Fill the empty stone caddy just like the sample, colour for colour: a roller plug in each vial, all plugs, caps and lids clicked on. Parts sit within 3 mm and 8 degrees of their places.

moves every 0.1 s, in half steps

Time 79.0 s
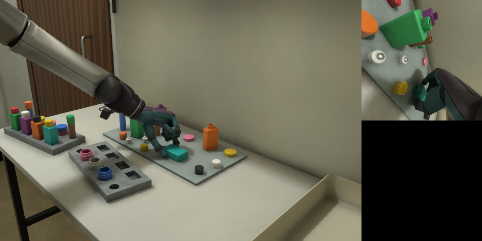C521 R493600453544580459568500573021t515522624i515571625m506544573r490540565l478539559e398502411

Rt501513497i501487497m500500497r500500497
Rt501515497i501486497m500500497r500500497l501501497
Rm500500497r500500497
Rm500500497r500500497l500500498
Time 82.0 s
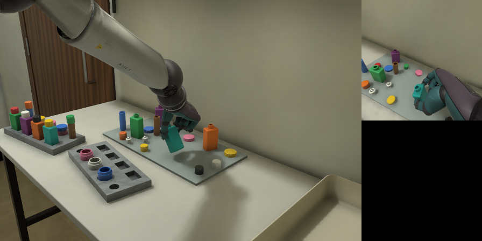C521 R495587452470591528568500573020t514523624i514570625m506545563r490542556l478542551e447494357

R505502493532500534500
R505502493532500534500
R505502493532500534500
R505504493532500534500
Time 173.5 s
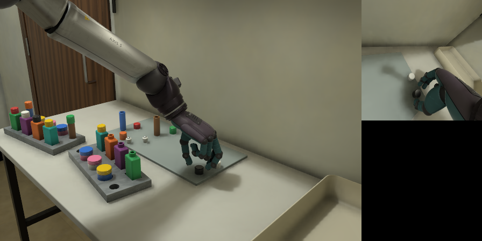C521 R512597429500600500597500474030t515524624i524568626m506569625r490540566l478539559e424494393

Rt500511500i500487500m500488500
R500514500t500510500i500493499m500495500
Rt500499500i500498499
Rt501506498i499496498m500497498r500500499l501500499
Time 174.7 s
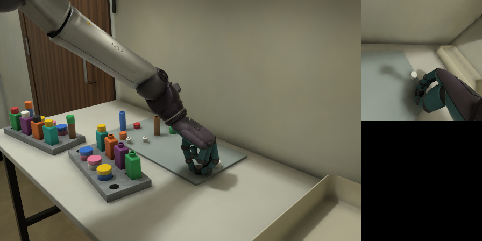C521 R512599429500600500597500475015t515530624i524559625m506561625r490540559l479540554e425495394

R488430501501492492500
R473402507501486488500e453458449
R450394516500480484500i499492498m500493497r500501498l500501499
R425400527500478480500
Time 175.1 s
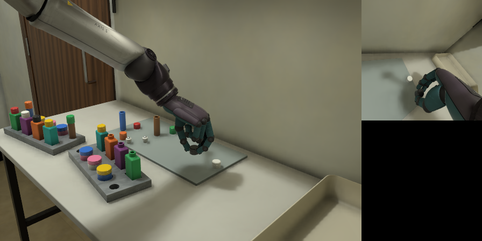C521 R508585431507600500598493482015t515530624i524559626m506561625r490541557l478541552e418489388

R400420538500476480500
R382442543500476480500t501515495r500502499l500501499
R372464540500476480500
R365482537502476480500
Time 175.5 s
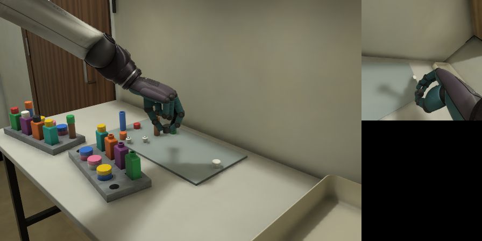C521 R492576437517599501598483494015t515531624i524559626m506561625r490543556l478542551e405483379

R363494531502478480500
R360500527502478480500
R362506523500478480500
R367512516500478480500
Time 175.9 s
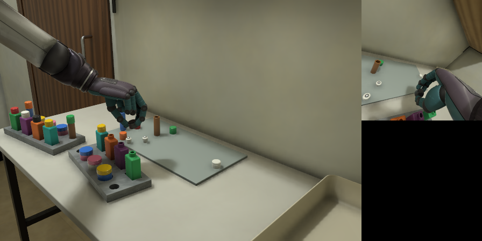C521 R467575443530595505595470508015t515531624i524559626m506561625r490543556l478542551e398481371

R386520510500480482500
R418528504501484488500
R450528502501490492500
hold
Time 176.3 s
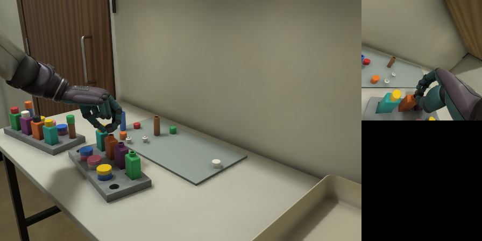C521 R454579444536593508591463516015t515531624i524559626m506561625r490543556l478542551e395481370

hold
R498502498
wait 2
R500506496500498500500
R501512496
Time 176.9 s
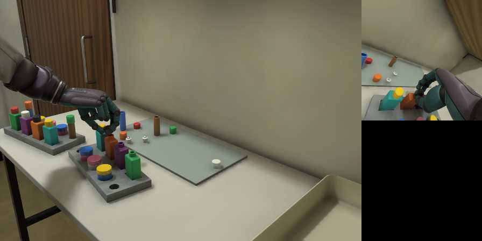C521 R453580445537593508591463516015t515531624i524559626m506561625r490543556l478542551e395481372

R505512495
R510508499502500500500
R510504499
hold
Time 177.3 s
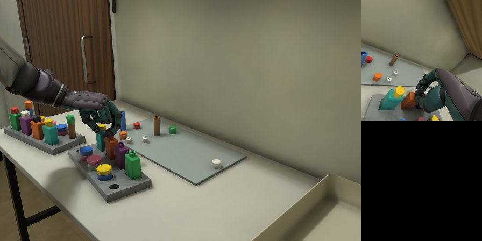C521 R454582445537593509591462516015t515531624i524559626m506561625r490543556l478542551e395481373

R506502497499500508500
R506504497496500521500
R508504497494500533500
R510504499493500541500
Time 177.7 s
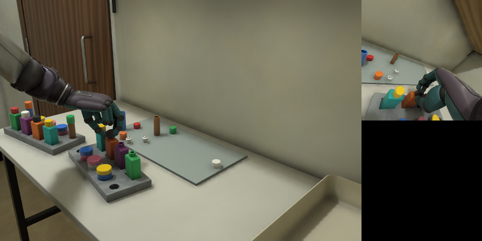C521 R455583444529596507594471517015t515531624i524559626m506561625r490543556l478542551e396481372

R510504499491500545500
R510504501493500545500
R508502501496500533500t502514496i498491497
R504500500
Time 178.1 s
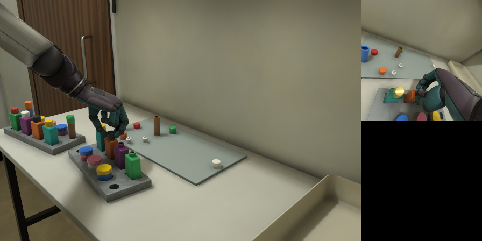C521 R456584445505600503598494517015t515531624i524559626m506561625r490543556l478542551e399480370

R500500498499498508500
hold
hold
hold
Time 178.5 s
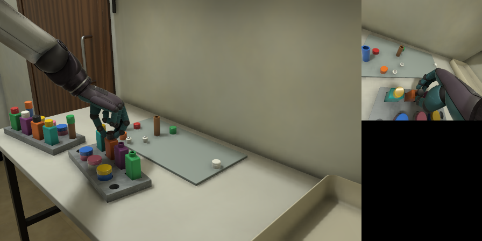C521 R455584445501600503598498518015t515531624i524559626m506561625r490543556l478542551e399480370

hold
Rt501507498i499496498m500496498
R502498498t500501500i500499500m500499500
R502494498t500498500i500502500m500502500
R502490498t500496500i500504500m500504500
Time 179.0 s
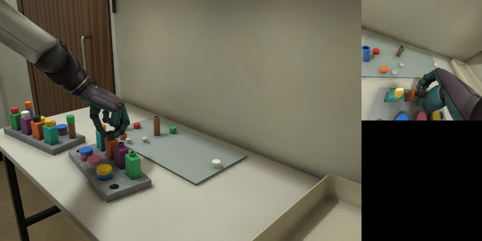C521 R456584445501600503598498518018t515529624i525560626m506562625r490543556l478542551e399480370

R500478498t500493500i501512500m500509500r500499502l500499501
R502466498500500498500t500493500i499511500r500497503l501497503
R510466497501500494500t500498500i499506500r500498506l501498505
R518474498501500490500m500501500r500499504
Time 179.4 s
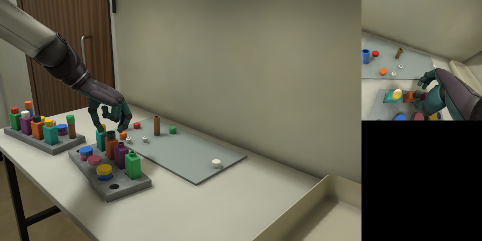C521 R456579445502600503598497518034t515522624i524571626m506571625r490540559l479539554e399480367

R526484497500502486500l500500502
R530490498498502484500r500500502l500500503
R524500499
R516510498499500492500r500500502l500500503
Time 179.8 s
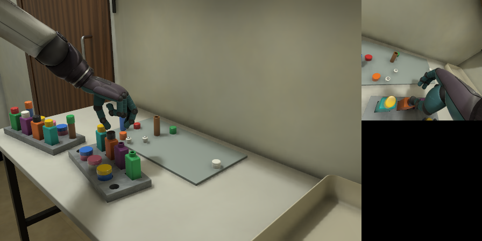C521 R460578445510599502598490517033t515523624i524571626m506571625r490540563l478539558e399480368

R506518497r500500502
R501522496r500500502
R497522494r500500502
R497524494
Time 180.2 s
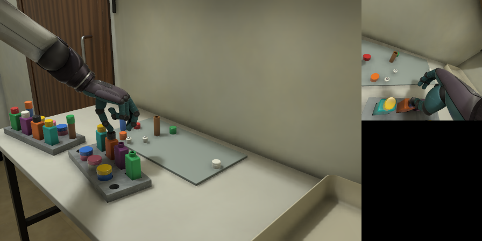C521 R461580445512599502598488518031t515525623i524571626m506571625r490540565l478539559e399480370

Rt500498501
hold
Rt500495502
Rt500493503
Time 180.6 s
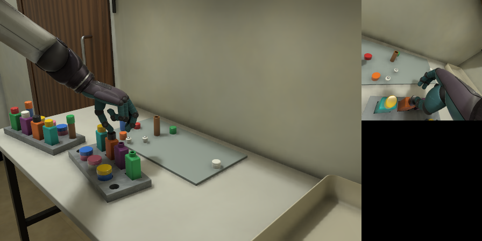C521 R460580445511599503598489518028t515528623i524571626m506571625r490540566l478539559e399480370

hold
Rt499491502
R503512496t499488502i500501500m500502500
R506496497t499487502
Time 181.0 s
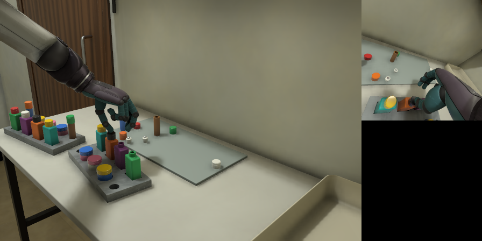C521 R461580445511599503598489518030t515526624i524571626m506571625r490540566l478539559e399480370

R506486499t500487502m500501500
R504480500t500488501i500501500
R516484498500502498500
R538492497500508500500t500502499
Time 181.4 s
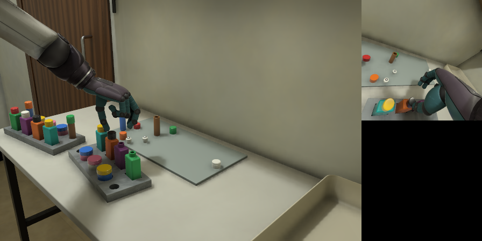C521 R462578445511599502598489517044t515513626i524572626m506572625r490540566l478539559e399480369

R574504497500514502500t500507499
R604512497500520504500t500507499
R628518492501524506500t500505499
R640520489501526508500
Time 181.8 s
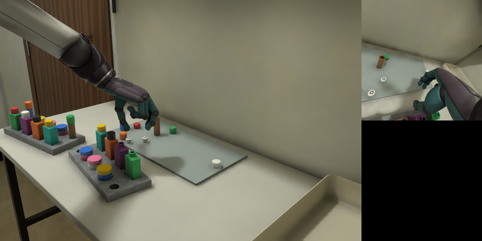C521 R476579445509600501599491508037t515520625i524572626m506572625r490540566l478539559e403482377

R643522482501526508500
R643522480501526506500
R640524475503526506500
R640528473503526506500
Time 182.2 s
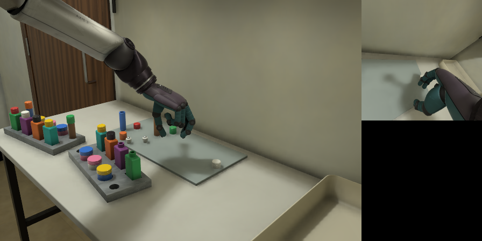C521 R499583442505600500600495493036t515521624i524572626m506572625r490540566l478539559e413488388

R633536470503526506500
R623546469501526506500
R599554472501522506500
R566556478500516504500
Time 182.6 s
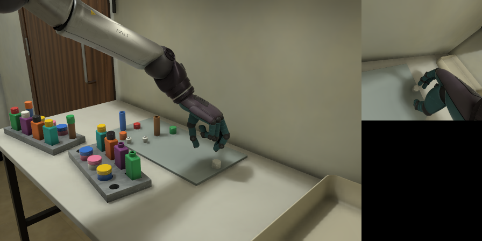C521 R519590438501600500598499479036t515521624i524572626m506572625r490540566l478539559e427497395

R535546486500510502500e539530519
R513528492e521516509
R504512498
hold
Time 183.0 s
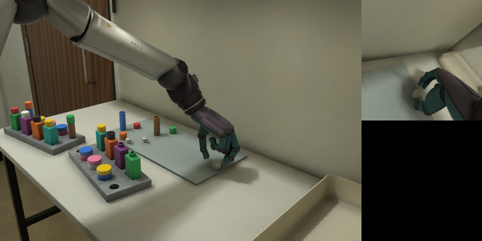C521 R524596436500600500597500475036t515521624i524572626m506572625r490540566l478539559e432500398

hold
hold
hold
R500518498t500505500i500493500m500494500
R500532498t500511500i500487500m500488500
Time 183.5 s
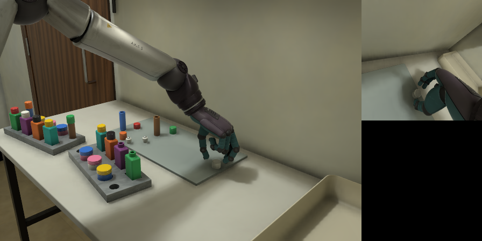C521 R524596437500600500597500475034t515522624i524571626m506571625r490540566l478539559e432501398

Rt500511500i500486500m500488500
R500514498t500510500i500493499m500494499
Rt500500499m500499499
Rt501506497i499496498m500497498r500500499l501500499
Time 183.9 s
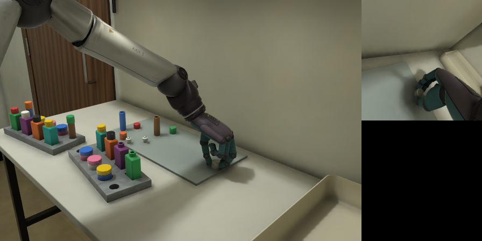C521 R524600437500600500597500475017t515530625i525561626m506562625r490540566l478539559e433502399

Rt501512496i498493498m500494498r500500497l501500497
Rt502515495i498492497m500493497
Rm500494498r500500497l501500497
Ri499492498m500494498r500500497l501500498
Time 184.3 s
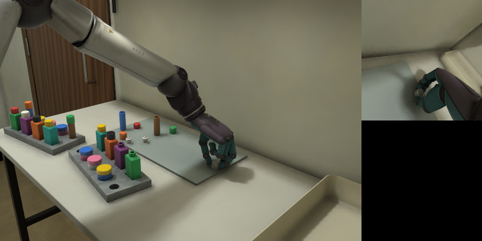C521 R524600437500600500597500475015t515530623i524560625m506561625r491540563l479539556e433502399

Rt501514496l500500498
Rm500493497r499500497l500500498
R498484498
R498462498500498496500i498492497r500501497l500501498
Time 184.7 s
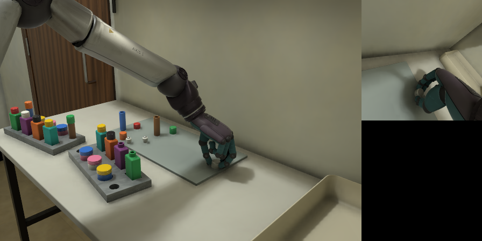C521 R524600437500600500597500475015t515530624i525560626m507561625r490540559l479539554e433502399

R488430497499494492500
R471402497499490488500
R445392497498488484500t502515496r499501499l500501499
R417398498498488480500
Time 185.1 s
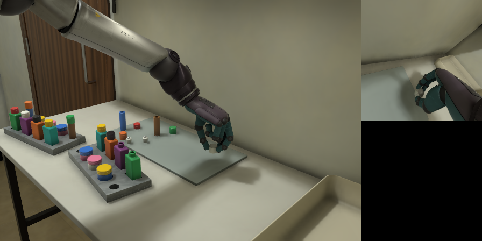C521 R520587437506600499598494479015t515530624i524560625m507561625r490541557l479541552e425495394

R391420497498488480500
R373444495498486480500r500501499l500501499
R362466493498486480500
R358482489498486480500
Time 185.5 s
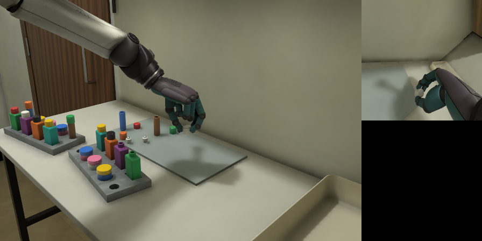C521 R502576436517598499598483486015t515530624i524560625m507561625r490542556l478542551e408486385

R355494488498486480500
R355502486498486480500
R359508485498486480500
R365512484498488482500
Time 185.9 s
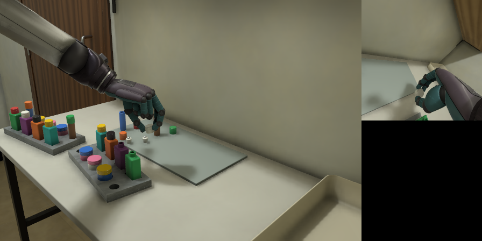C521 R479575435529596500596471494015t515530624i524560625m507561625r490542556l478542551e397481374

R387520486498490484500
R416528486499492488500
R448528490497494492500
Rt503515496r500501500
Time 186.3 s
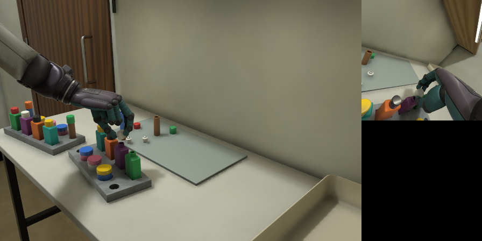C521 R463579433537593501593463500015t515530624i524560625m507561625r490542556l478542551e394480370

R492508497
hold
Rt502512497i498493498m499494498
Rt502510497i498494498m499496498
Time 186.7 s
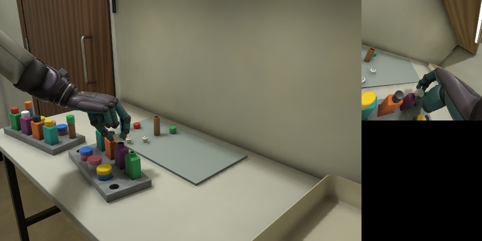C521 R462580433537593500593463501015t516530624i524560626m506561625r490543556l478542551e394481371

R502500498
R500506496i499494498m500496499
R501512496
R506514497
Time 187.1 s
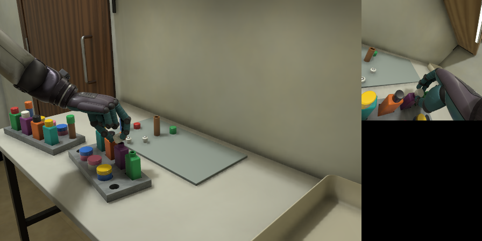C521 R462581433537593500593463501016t516530624i524560626m506561625r490543556l478542551e394481371

R510508499
R510504499
R508502497
R505504495501502508500
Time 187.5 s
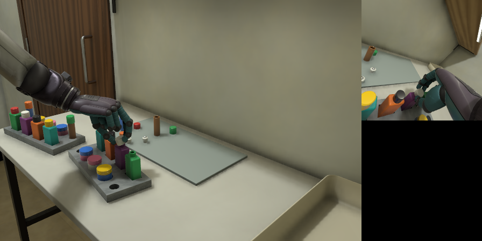C521 R463582433537593500593463501016t516530624i524560626m506561625r490543556l478542551e393481373

R505504495500502520500
R508504497500502532500
R510506497499500542500
R512506497500500546500t500510497
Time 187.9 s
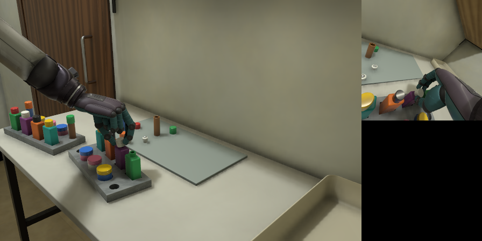C521 R464583432523597499597477500016t516530624i524560626m506561625r490543556l478542551e395480371

R510504499502498546500
R508500499502498534500
Ri499493498m500495498
R502500498t501511497
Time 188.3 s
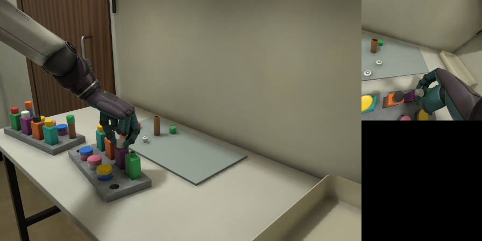C521 R464584433502600500600498500016t515530624i524560626m506561625r490543556l478542551e398480369

hold
Rt501512497i498493498
Rm500494498
hold
Rt501510498i499494498m500496498
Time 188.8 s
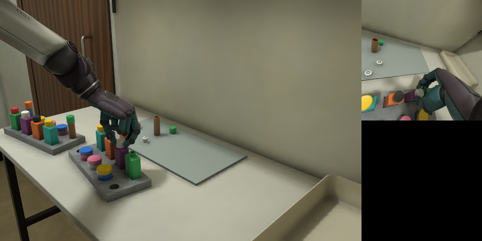C521 R464584433502600500600498500016t515530624i524560626m506561625r490543556l478542551e398480369

R500498498t500503499i500498499m500499499
Rt500499500i500501500m500501500
R500494498t500497500i500503500m500503500
R500490498t500495500i500505500m500505500
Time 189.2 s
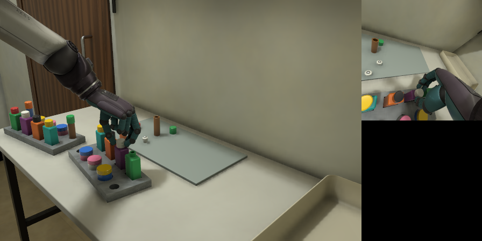C521 R464583433502600500600498500021t515528624i524562626m506563625r490543556l478542551e398480369

R502478498t500492500i500511500m500509500r500498503l500498504
R502466498t500496500i499508500m500507500r500497504l500499503
R509466495501500496500t500499500i499504500m500503500r500498507l501498505
R515472494501500490500l501500503
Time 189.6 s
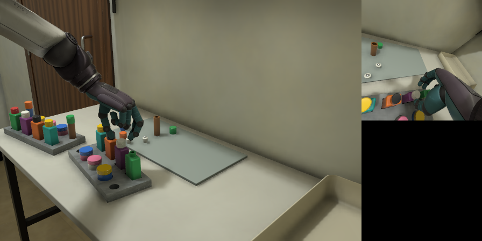C521 R465579432503600500600497500033t515523624i524571626m506571625r490540562l478540555e398479366

R525484493500500486500r500500504l500500503
R530492494500500484500r500500502l500500502
R525502493500500486500r500500502
R515512494l500500501
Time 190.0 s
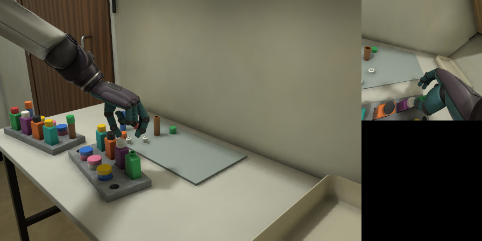C521 R469578432511599500599489500033t515523624i523571626m506570625r490540565l478540558e398479366

R505518495l500500501
R500522496
R498520498
R498524496
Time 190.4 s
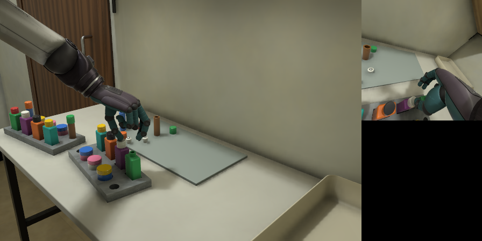C521 R469580432512599501599488501031t515525623i523571626m506570625r490540566l478540559e398480368

Rt500498501l501499501
hold
R501520496t500496502
Rt500495502
Rt500493502
